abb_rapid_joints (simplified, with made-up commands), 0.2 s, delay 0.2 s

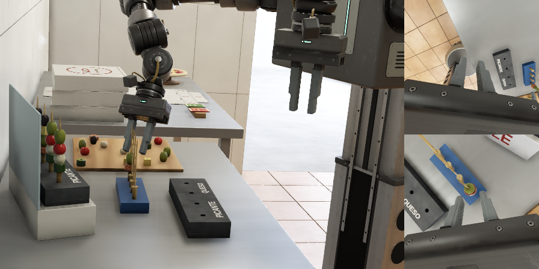R joints 85 44 -114 121 -38 -32 -68, 492 -187 98, 38 32 -87, 65 -76 0, 31. L joints 131 43 -127 129 -66 19 -154, 421 300 298, 0 0 -100, 57 -82 0, 20. Torso joints 841. Camera 1108 1099 490, -51 -83 -24, -86 51 7
T_ROB_R: MoveAbsJ [84.8,43.8,-114.3,120.9,-38.3,-31.8,-68.1], v10, fine, tool0;
T_ROB_R: g_MoveTo 31.0;
T_ROB_L: MoveAbsJ [131.4,42.6,-126.6,129.4,-66.3,18.6,-154.2], v10, fine, tool0;
T_ROB_L: g_MoveTo 20.1;
Set_torso [841.4];

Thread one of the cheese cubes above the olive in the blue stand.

T_ROB_R: MoveAbsJ [83.9,60.4,-115.8,122.7,-32.9,-21.5,-90.0], v400, fine, tool0;
T_ROB_R: g_MoveTo 28.0;
T_ROB_L: MoveAbsJ [131.4,42.6,-126.7,129.3,-66.3,18.6,-154.3], v10, fine, tool0;
